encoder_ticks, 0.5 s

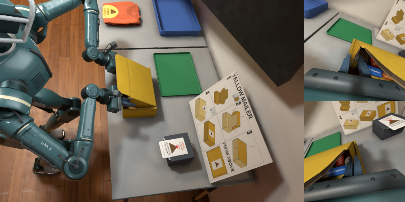R joints 67 40 -76 127 -163 89 84, 511 -116 108, 86 1 -52, -4 -100 -9, 2. L joints 104 30 -115 125 -149 82 117, 507 96 104, 85 3 -53, 10 -99 10, 24. Torso joints 250. Base. Camera 427 -673 1060, 16 51 -85, 99 -11 12
2809,2499,1185,3493,194,3062,3003,2,3227,2394,744,3470,354,2986,3380,24,250,0,0,2048

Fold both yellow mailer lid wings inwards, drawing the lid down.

2809,2499,1185,3489,200,3056,3000,0,3258,2396,769,3570,396,3064,3408,30,250,0,0,2048
